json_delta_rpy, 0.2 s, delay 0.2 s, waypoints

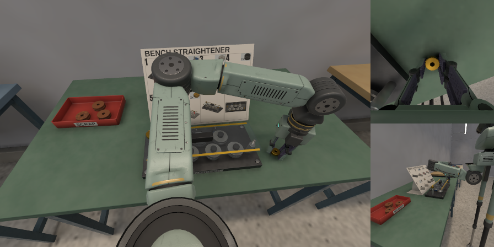R 482 -368 20, 0 0 -100, -51 -86 0, 28. Base. Head -7 49. Camera 234 -9 497, 66 -8 -75, -12 -99 0

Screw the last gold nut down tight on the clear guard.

{"arm": {"position": {"x": 0.0, "y": 0.0, "z": 15.0}, "grip": 0.14}, "base": {"forward": 0.0, "left": 0.1, "turn_left": 0.0}}
